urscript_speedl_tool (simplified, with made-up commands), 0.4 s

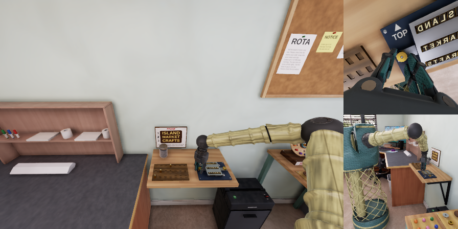R 200 687 588, 1 100 0, 77 -1 -63, 31. Base. Camera 729, 0 41 91, 100 0 0

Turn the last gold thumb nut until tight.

speedl(in_tool([0.007, 0.021, 0.001, 0.00, -0.01, -1.87]), a=5)
rq_move(185)
set_base([0.000, 0.000, 0.000])
